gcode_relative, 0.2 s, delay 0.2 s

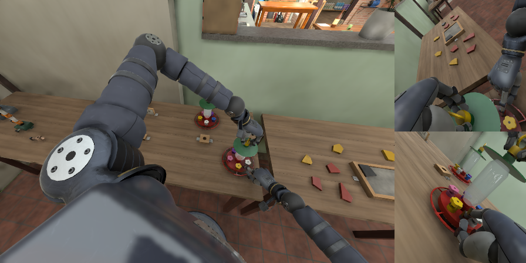R 470 -8 808, 14 27 -95, 46 83 31, 0, tips 33 78 94, 29 110 121, 5 40 64, -10 38 58, -22 37 54. L 508 94 999, 0 1 -100, -60 80 1, 17, tips 16 -30 124, 24 -61 125, 6 -63 125, -10 -41 58, -21 -41 53. Base. Head 41 52. Camera 105 49 1505, 47 41 -79, 66 -75 0

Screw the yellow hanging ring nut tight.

T2 G91 G1 X0.1 Y0.1 Z0.1 A0.2 B-0.2 C-9.9 S2.0
